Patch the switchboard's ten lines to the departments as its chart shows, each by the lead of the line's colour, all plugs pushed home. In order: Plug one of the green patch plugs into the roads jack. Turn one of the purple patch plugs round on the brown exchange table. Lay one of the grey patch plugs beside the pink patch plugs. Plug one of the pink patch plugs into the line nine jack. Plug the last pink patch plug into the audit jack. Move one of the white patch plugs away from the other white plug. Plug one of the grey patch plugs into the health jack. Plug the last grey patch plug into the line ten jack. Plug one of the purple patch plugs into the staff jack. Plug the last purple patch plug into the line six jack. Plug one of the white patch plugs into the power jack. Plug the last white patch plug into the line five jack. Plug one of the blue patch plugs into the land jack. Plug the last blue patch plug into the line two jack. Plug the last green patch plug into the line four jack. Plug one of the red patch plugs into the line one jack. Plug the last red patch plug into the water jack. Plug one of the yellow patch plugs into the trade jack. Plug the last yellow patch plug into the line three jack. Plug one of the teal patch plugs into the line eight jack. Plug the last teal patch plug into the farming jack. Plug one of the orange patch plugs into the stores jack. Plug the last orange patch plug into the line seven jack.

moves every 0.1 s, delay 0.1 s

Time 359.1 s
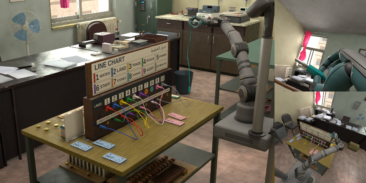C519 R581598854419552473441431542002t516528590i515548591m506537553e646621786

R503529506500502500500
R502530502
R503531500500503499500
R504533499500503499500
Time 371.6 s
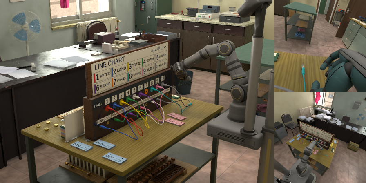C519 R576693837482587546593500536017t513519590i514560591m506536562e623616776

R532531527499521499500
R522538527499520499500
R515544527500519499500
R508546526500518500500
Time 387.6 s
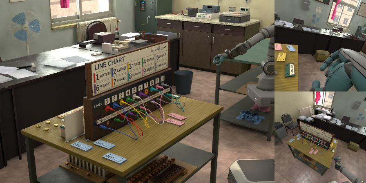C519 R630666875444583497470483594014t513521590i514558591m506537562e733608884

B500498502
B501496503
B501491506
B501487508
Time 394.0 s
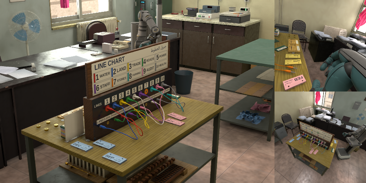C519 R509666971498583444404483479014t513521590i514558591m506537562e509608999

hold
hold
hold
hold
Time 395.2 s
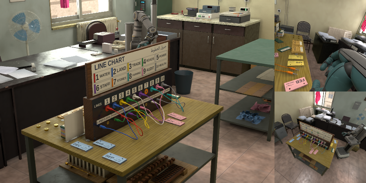C519 R504666968503583444406483470014t513521590i514558591m506537562e495608999

B517451542
B519446546
B521442550
B522438553
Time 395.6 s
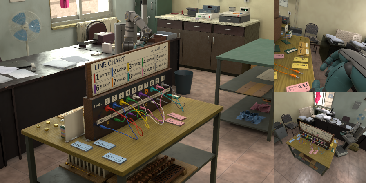C519 R498666962510583445411483458014t513521590i514558591m506537562e476608999

B523435556
B524432558
B525430561
B526429562
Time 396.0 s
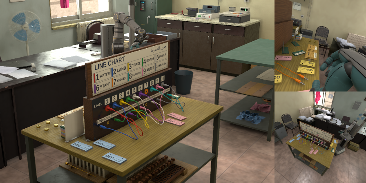C519 R491666953519583447419483444014t513521590i514558591m506537562e452608999

B526428563
B526427562
B526427562
B526429562
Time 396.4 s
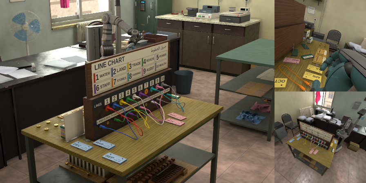C519 R485666943528583451430483431014t513521590i514558591m506537562e429608999

B526431561
B524433558
B523435555
B521438553
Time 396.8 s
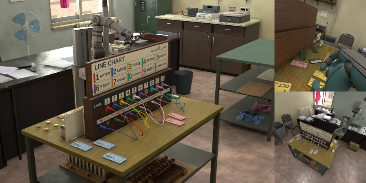C519 R481666932536583457443483420014t513521590i514558591m506537562e412608999

B520442550
B518447545
B517452541
B515458536
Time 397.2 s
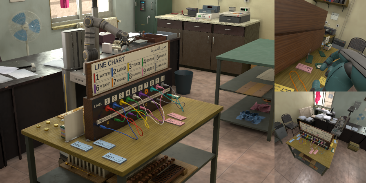C519 R479666923541583462454483413014t513521590i514558591m506537562e401608990

B512464532
B510470526
B508475521
B506482515
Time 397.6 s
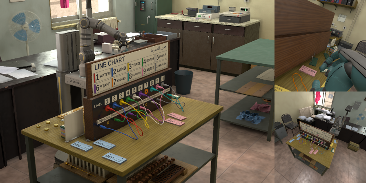C519 R479666917544583465461483410014t513521590i514558591m506537562e395608978

B503489509
hold
hold
hold
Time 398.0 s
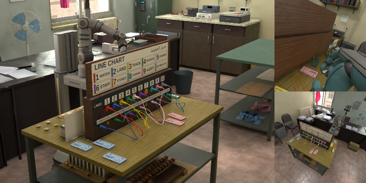C519 R479666916545583466462483409014t513521590i514558591m506537562e394608976

hold
hold
R501501498499498500500
R503503496497496500500
R505506493495493499500
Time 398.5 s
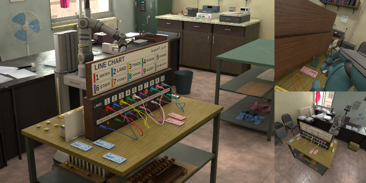C519 R479666916545582466463482409014t513521590i514558591m506537562e394608976

R508508490493490499500
R510510488491486498500
R512512486489483498500
R512514485487482498500
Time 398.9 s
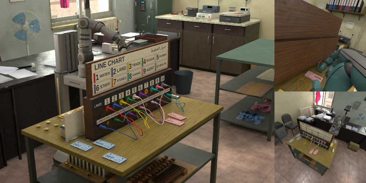C519 R483669913551578465475474407014t513521590i514558591m506537562e395608975

R513515484487481498500
R512516484488480498500
R510517485489480498500
R508519487490479497500
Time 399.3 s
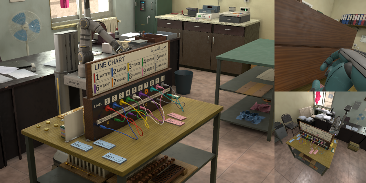C519 R487674907561572466497460408014t513521590i514558591m506537562e399608970

R506520488491479496500
R504522489492478496500
R501523489493478496500
R500523490494477496500
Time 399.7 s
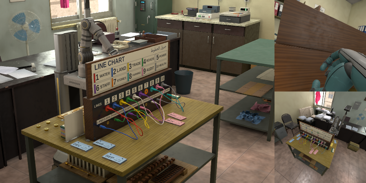C519 R489682903571566475517450415014t513521590i514558591m506537562e404609960

R500522490495477496500
R500521491496477498500
R498521493497477500500
R497519494499477503500
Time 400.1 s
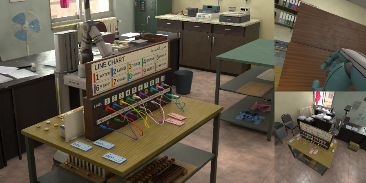C519 R490690900578562492537444426014t513521590i514558591m506537562e407613947

R496518496501477505500
R496517496502478507500
R496517497502478508500
R495516496502478508500
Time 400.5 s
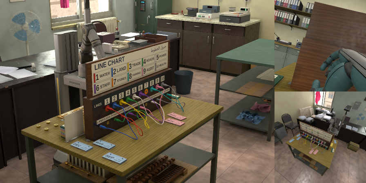C519 R488696900573567514559448439014t513521590i514558591m506537562e406617938

R495517497502478508500
R495517496502478509500
R496517497502478509500
R496516498502478509500
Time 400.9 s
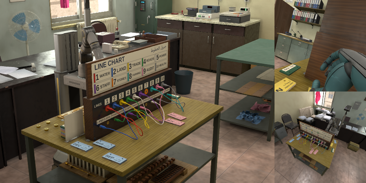C519 R486703899559573534579456456014t513521590i514558591m506537562e407622930

R496517498501478509500
R495517499500479510500
R495517499499480510500
R494516500497480511500
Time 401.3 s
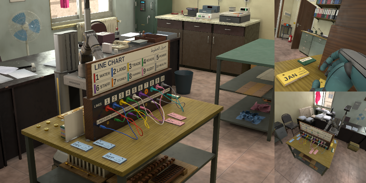C519 R484709899540578548592466479014t513521590i514558591m506537562e411628925

R494516501496480511500
R494516501495480512500
R494516502495480512500
R494516502495481512500
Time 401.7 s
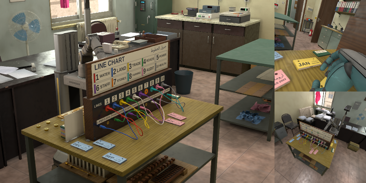C519 R481715899516584551598479504014t513521590i514558591m506537562e417633922

R494517502495481511500
R495519502496481510500
R496520501496481509500
R497520501497483507500
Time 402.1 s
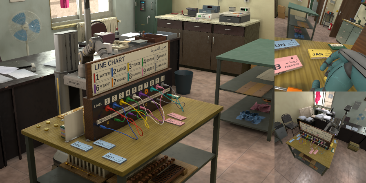C519 R478722900492588547596493528014t513521590i514558591m506537562e423639921

R498519501497486505500
R498516501498490503500
R499512501499493501500
R500507500500496500500
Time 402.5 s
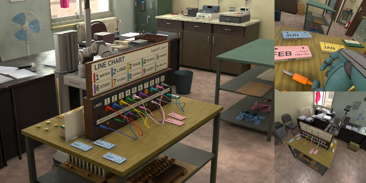C519 R477728900479588542590500544014t513521590i514558591m506537562e427645920

hold
hold
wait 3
R500499501
hold
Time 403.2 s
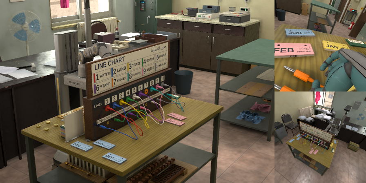C519 R477730900478588542589500546014t513521590i514558591m506537562e428646919

hold
hold
R498503505e496497499
R496508511
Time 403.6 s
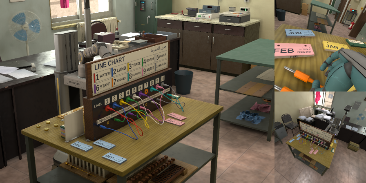C519 R477730901478588542589500546014t513521590i514558591m506537562e427646919

R495512515
R496514516
R499513513
R502511508
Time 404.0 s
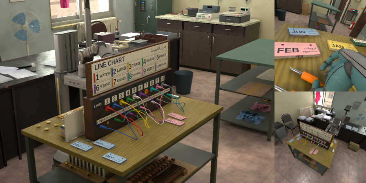C519 R475734906479588542589500546014t513521590i514558591m506537562e427645920

R503508504
R502506502
R501503501
hold
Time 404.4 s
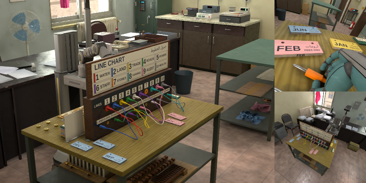C519 R476737907478588542589500546014t513521590i514558591m506537562e428646920

hold
hold
Rt501504500i500495500
hold
hold
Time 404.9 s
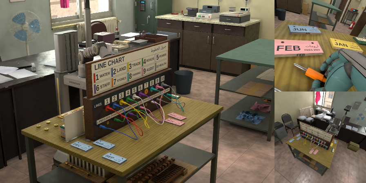C519 R476737907478588542589500546010t514523590i515555591m506537562e428646920

Rt501503500i501495500
hold
Ri500495500
Rt500499500i500499500
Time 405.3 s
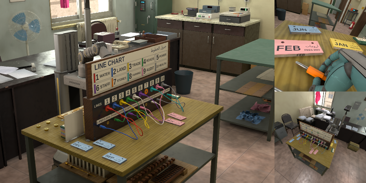C519 R476737907478588542589500546006t515525590i515551592m506537562e428646920

Rt501509496i502491495m500500499
Rt502519489i504482487m500500497
Rt504526483i506477481
R500499499i505478482m500500497
